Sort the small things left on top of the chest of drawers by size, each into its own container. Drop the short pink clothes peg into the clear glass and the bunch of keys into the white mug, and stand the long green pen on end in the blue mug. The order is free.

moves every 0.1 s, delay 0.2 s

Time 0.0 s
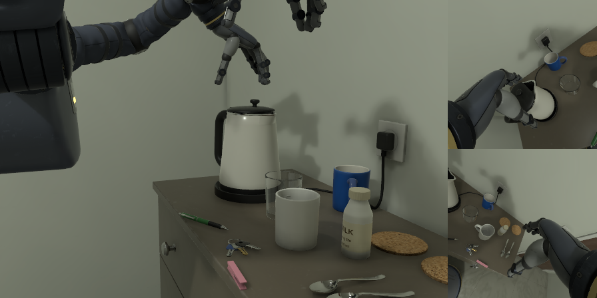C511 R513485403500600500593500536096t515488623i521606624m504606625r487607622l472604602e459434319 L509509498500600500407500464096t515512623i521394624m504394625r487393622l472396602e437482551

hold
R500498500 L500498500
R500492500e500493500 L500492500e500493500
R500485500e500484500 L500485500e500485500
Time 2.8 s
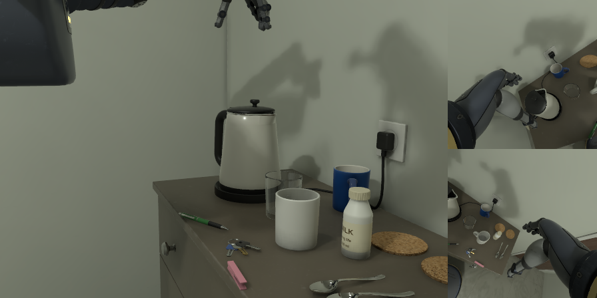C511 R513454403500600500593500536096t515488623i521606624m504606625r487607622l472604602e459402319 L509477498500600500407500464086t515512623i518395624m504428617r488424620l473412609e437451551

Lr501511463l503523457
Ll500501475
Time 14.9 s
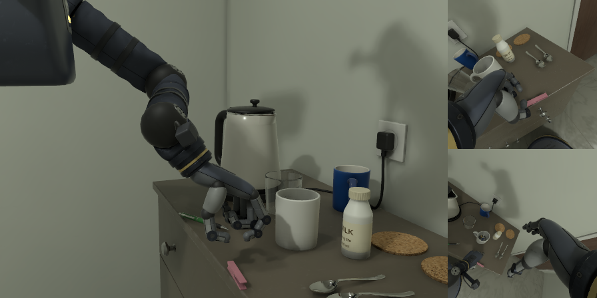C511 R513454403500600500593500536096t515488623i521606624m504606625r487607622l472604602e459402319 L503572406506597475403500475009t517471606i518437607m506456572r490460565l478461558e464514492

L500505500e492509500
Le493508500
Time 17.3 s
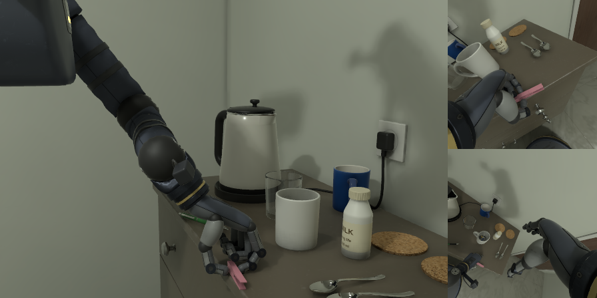C511 R513454403500600500593500536096t515488623i521606624m504606625r487607622l472604602e459402319 L503583406507597475403500475006t517471607i518443608m506457574r490460566l479461559e450528488

Lt500499500i500503500
Lt500496499i500502499
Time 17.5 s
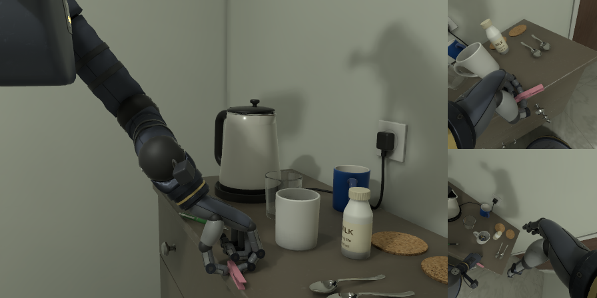C511 R513454403500600500593500536096t515488623i521606624m504606625r487607622l472604602e459403319 L503583406507597475403500475005t517471607i519446608m506457574r490460566l479461559e450528488

Lt500494498i500503498m500500497r500500497l500500498
Lt501493497i501505497l500500497
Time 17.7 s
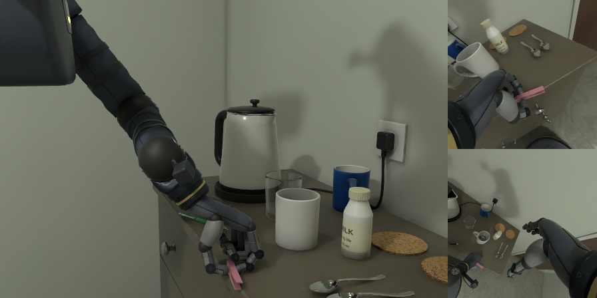C511 R513454403500600500593500536096t515488623i521606624m504606625r487607622l472604602e459402319 L503583406506597475403500475002t518469607i519447607m506457574r490460566l479461559e450528488

Lm500500497r500500497
Lm500500497r500500497l501499497
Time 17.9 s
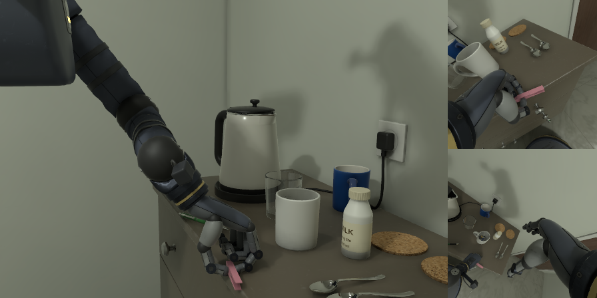C511 R513454403500600500593500536096t515488623i521606624m504606625r487607622l472604602e459403319 L502583406506597475403500475001t518468607i519447607m506457572r490460564l479461558e450528488

Lt500496497m500500497r500500497
Lm500500497r500500497l501499498
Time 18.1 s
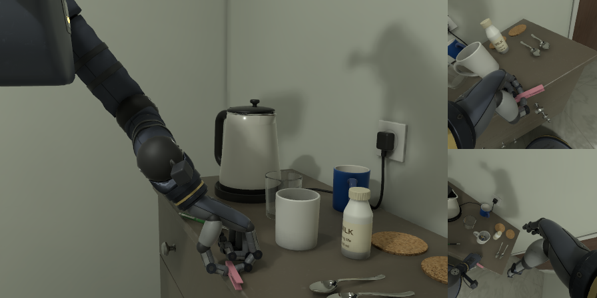C511 R513454403500600500593500536096t515488623i521606624m504606625r487607622l472604602e459403319 L502583406506597475403500475000t518467607i519447607m506457570r490460562l479460555e450528488

Lm500500497r500500497l500500498
hold
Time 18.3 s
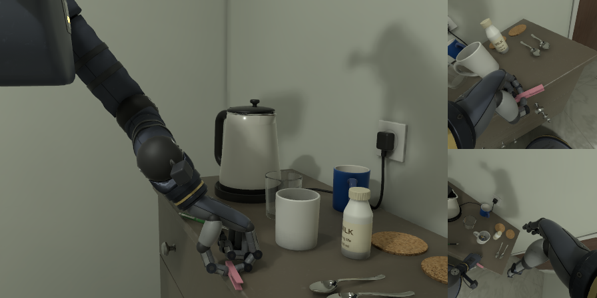C511 R513454403500600500593500536096t515488623i521606624m504606625r487607622l472604602e459403319 L502583406506597475403500475000t518467607i519447607m506457568r490460560l479460554e450528488

L501496500m500500497r500499497l500500498
L500490500
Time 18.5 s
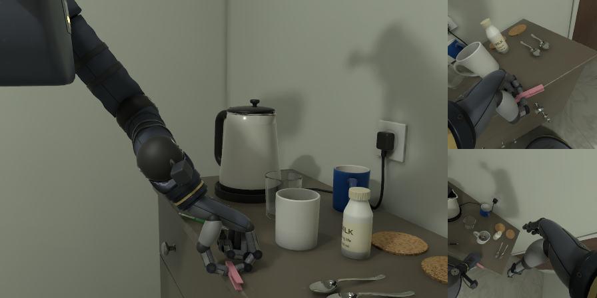C511 R513454403500600500593500536096t515488623i521606624m504606625r487607622l472604602e459403319 L502583406506597475403500475000t518467607i519447607m506457566r490460559l479460553e450528488

L500485500500501500500
L500483501t499499498i500503498m500499498r499499499l500499499
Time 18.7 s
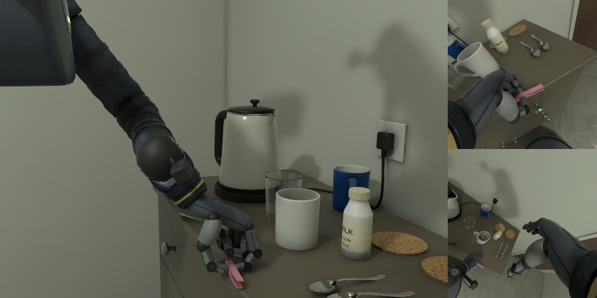C511 R513454403500600500593500536096t515488623i521606624m504606625r487607622l472604602e459403319 L502581406506597475403500475000t518466607i519446608m506457565r490459557l479460552e450528489

L500478502501501500500t499501499i500502499m500499499r499498500l500499500
L501473504502501500500m500499501r500499501l500499501e510490504
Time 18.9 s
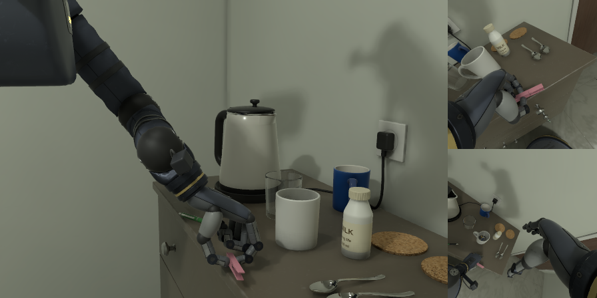C511 R514454403500600500593500536096t515488623i521606624m504606625r487607622l472604602e459403319 L502577406506597475403500476000t518466606i519446608m506456564r490459557l479460552e451527489

L504466508504502501500m500500503r500500502l500500502e515485506
L506462513507504502500t500498499i501504499e519482507
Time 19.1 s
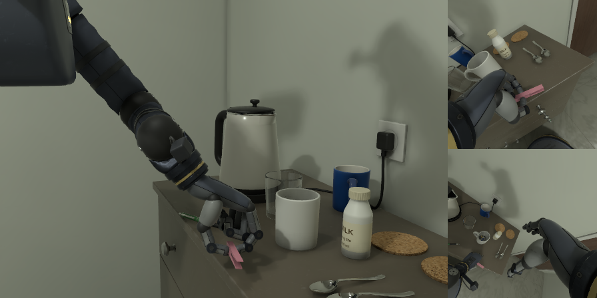C511 R513454403500600500593500536096t515488623i521606624m504606625r487607622l472604602e459402319 L503570407506597477403500477002t518468606i519446608m507456564r490458557l478459552e453526490

L509460520511506503500e521477510
L512460526514508503500t500497499i501504498e522473512
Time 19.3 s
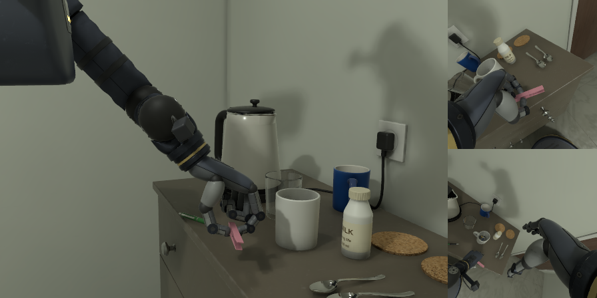C511 R513454403500600500593500536096t515488623i521606624m504606625r487607622l472604602e459402319 L504561411504598483402500480001t518468606i519446608m507456566r490458559l478459553e457522492

L514465530515509502500t500497498i501505497m500500499r500499499l500500499e520471514
L514471532516509502500t500496498m500500498r500499498e518472516
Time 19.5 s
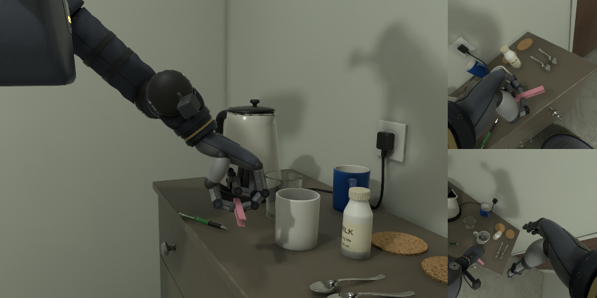C511 R513454403500600500593500536096t515488623i521606624m504606625r487607622l472604602e459402319 L506554415502600491401500485001t518467607i519446608m506456566r490458559l478459553e462516495

L515475534516509502500t500497498l500499498e515472516
L515480535516509501500t500499498i500503498l501500499e511474517
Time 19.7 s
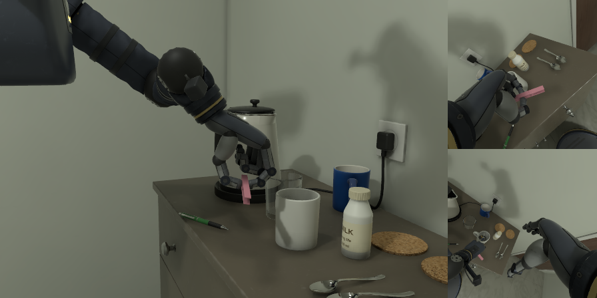C511 R513454403500600500593500536096t515488623i521606624m504606625r487607622l472604602e459402319 L510547425500600505400500494001t518467607i520446608m507456565r490457557l478459552e466510498

L516484535516509500500m500500501r500500501l501500501e509474518
L516487535516509500500m500500502r500501502l501501502
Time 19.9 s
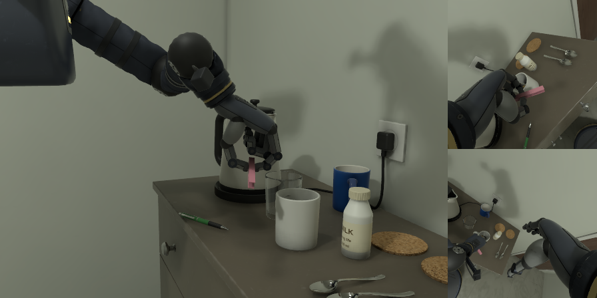C511 R513454403500600500593500536096t515488623i521606624m504606625r487607622l472604602e459402319 L513543431500599514400500499001t518467607i520446608m507456564r490457557l478458552e468504502

L516489535516509499500
L515492536516509499500
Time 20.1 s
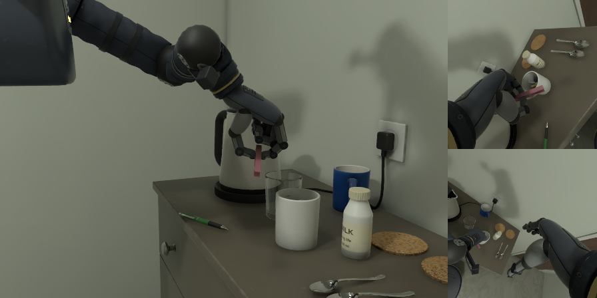C511 R513454403500600500593500536096t515488623i521606624m504606625r487607622l472604602e459402319 L516540439501596526400500506001t518467606i519446608m507456565r490458558l479459553e469499506

L515495536515508498500
L516497536515508497500
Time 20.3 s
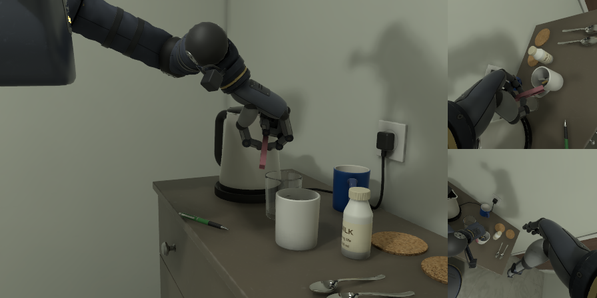C511 R513454403500600500593500536096t515488623i521606624m504606625r487607622l472604602e459402319 L521538450505591540401500514001t518467606i519446608m507456566r490458559l479459553e470494510

L516500537516509497500
L516502537515509496500e495484519
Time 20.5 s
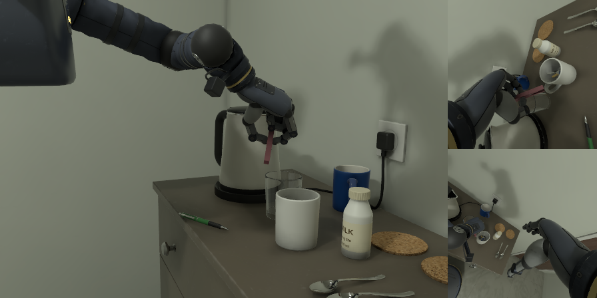C511 R513454403500600500593500536096t515488623i521606624m504606625r487607622l472604602e459402319 L524537458510586550402500520001t518467606i519446608m507456566r490458559l479459553e469491514

L515506534514508496500
L513509530512507496500
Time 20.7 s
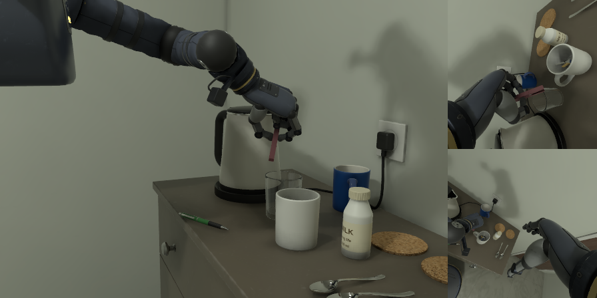C511 R513454403500600500593500536096t515488623i521606624m504606625r487607622l472604602e459402319 L527538464515581557403500525001t518467606i519446608m507456566r490458559l479459553e468487518

L510512524508505497500
L508513518504503498500
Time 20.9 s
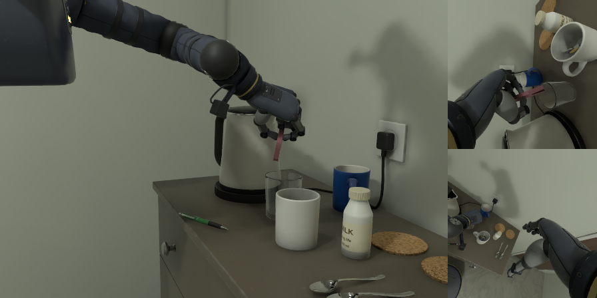C511 R513454403500600500593500536096t515488623i521606624m504606625r487607622l472604602e459402319 L530539471520575563405500530001t518467606i519446608m507456566r490458559l479459553e467486521

L504511510
L501508504501501500500
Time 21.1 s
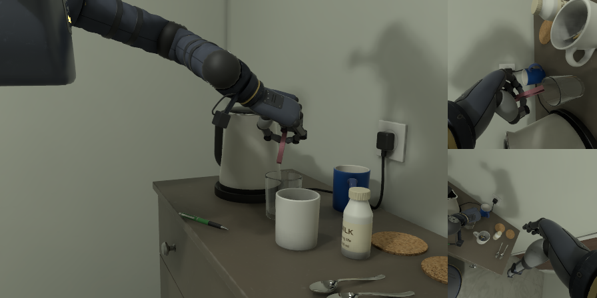C511 R513454403500600500593500536096t515488623i521606624m504606625r487607622l472604602e459402319 L532543476523572565406500533001t518467606i519446608m507456566r490458559l479459553e465486523

L500504501
L500502499
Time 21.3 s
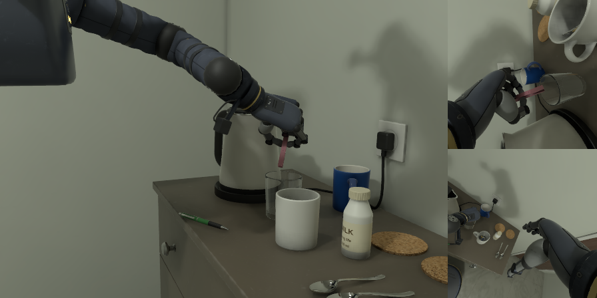C511 R513454403500600500593500536096t515488623i521606624m504606625r487607622l472604602e459402319 L533544477523572566406500534001t518467606i519446608m507456566r490458559l479459553e465487524

hold
hold
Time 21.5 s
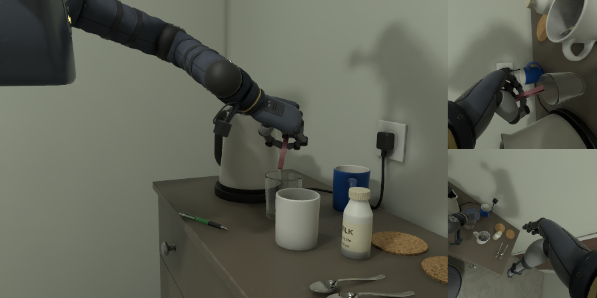C511 R513454403500600500593500536096t515488623i521606624m504606625r487607622l472604602e459402319 L533544477523572566406500534001t518467606i519446608m507456566r490458559l479459553e465487523

hold
L499505501499499500500
L499512501
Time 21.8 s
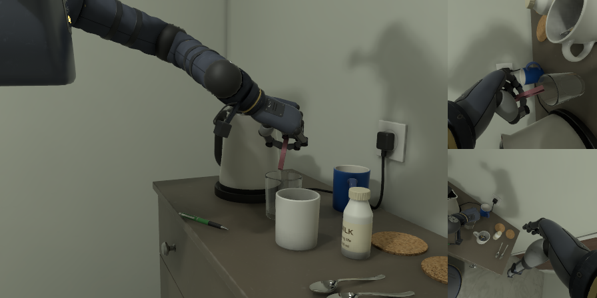C511 R513454403500600500593500536096t515488623i521606624m504606625r487607622l472604602e459402319 L533544476523572566406500534001t518467606i519446608m507456566r490458559l479459553e465487523

L499519501
L499522501e499509496
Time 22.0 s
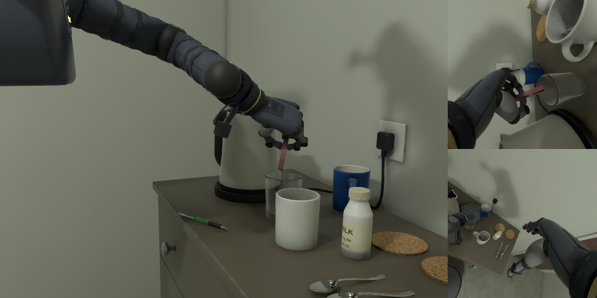C511 R513454403500600500593500536096t515488623i521606624m504606625r487607622l472604602e459402319 L532546477523572565405500533001t518467606i519446608m507456566r490458559l479459553e464489523

L499521501e499507497
L500516500
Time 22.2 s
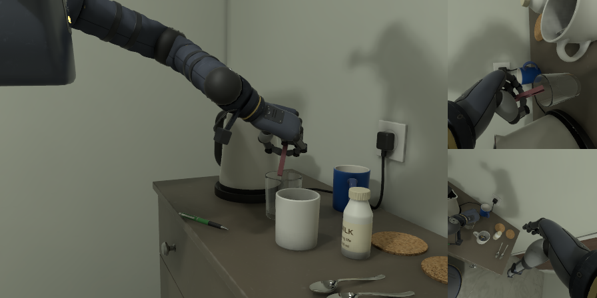C511 R513454403500600500593500536096t515488623i521606624m504606625r487607622l472604602e459402319 L532552477522572566405500533001t518467606i519446608m507456566r490458559l479459553e464491522

L500511500
L500507499t499499500m500500501
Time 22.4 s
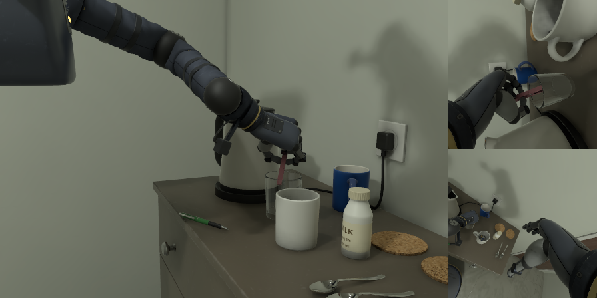C511 R513454403500600500593500536096t515488623i521606624m504606625r487607622l472604602e459402319 L532555477523572566405500533001t518467606i519446608m507456566r490458559l479459553e464493522

L500504499t500499500i500501500m500500501
Lt500501500i500499500m500500499
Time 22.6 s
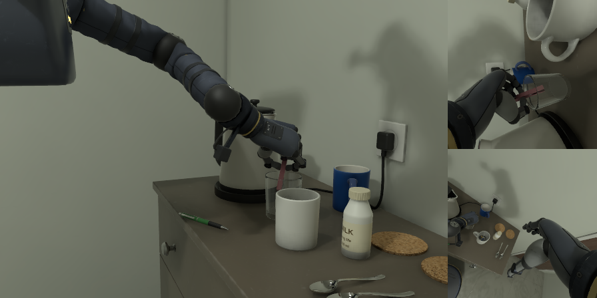C511 R513454403500600500593500536096t515488623i521606624m504606625r487607622l472604602e459402319 L532557477523572566405500533001t518467606i519446608m507456566r490458559l479459553e464494521

Lt500502500i500498500m500500499
Lt500504499i500497499
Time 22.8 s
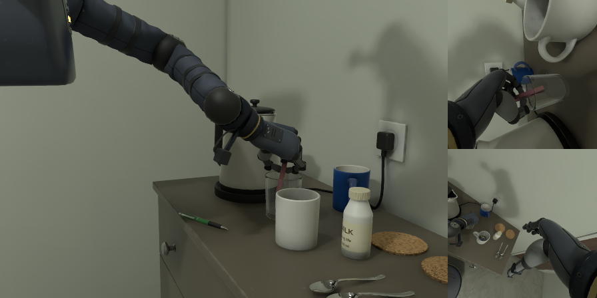C511 R513454403500600500593500536096t515488623i521606624m504606625r487607622l472604602e459402319 L532558477523572566405500533001t517467607i519446608m507456567r490458559l479459553e464494521

Lt500505501i500496500
Lt500503500i499492500m500501504r500501503l500501502
